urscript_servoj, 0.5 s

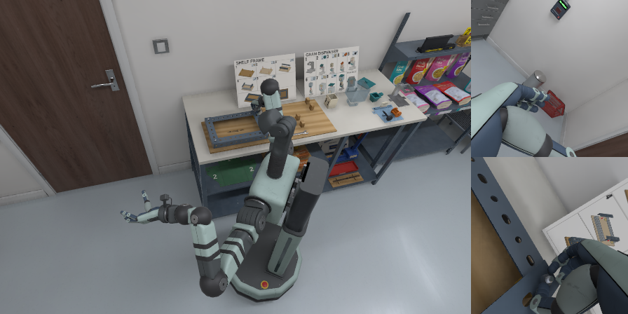R joints 152 20 -69 115 -34 1 -15, 329 -573 880, 0 0 -100, 80 -60 0, 8, tips 14 24 89, 15 54 90, 5 36 62, -8 34 56. L joints 158 83 79 125 85 21 61, 461 398 1181, 93 -38 -4, -34 -88 34, 81, tips 13 10 103, 18 -89 104, 3 -89 105, -11 -90 102. Torso joints 600. Base. Camera -39 751 2081, 22 -60 -77, -92 -39 4
servoj([2.6540, 0.3487, -1.2052, 2.0088, -0.6016, 0.0236, -0.2601]) # right
rq_move(230) # right
set_thumb([0.014, 0.024, 0.089]) # right
set_index([0.015, 0.054, 0.090]) # right
set_middle([0.005, 0.036, 0.062]) # right
set_ring([-0.008, 0.034, 0.056]) # right
servoj([2.7656, 1.4407, 1.3825, 2.1783, 1.4778, 0.3629, 1.0651]) # left
rq_move(0) # left
set_thumb([0.013, 0.010, 0.103]) # left
set_index([0.018, -0.089, 0.104]) # left
set_middle([0.003, -0.089, 0.105]) # left
set_ring([-0.011, -0.090, 0.102]) # left
set_torso([0.600])
set_base([0.000, 0.000, 0.0000])

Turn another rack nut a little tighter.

servoj([2.6212, 0.3664, -1.1794, 2.0074, -0.5724, 0.0384, -0.2256]) # right
set_thumb([0.014, 0.023, 0.090]) # right
set_index([0.015, 0.050, 0.092]) # right
servoj([2.7650, 1.4276, 1.3819, 2.1755, 1.4800, 0.3627, 1.0739]) # left
set_torso([0.599])
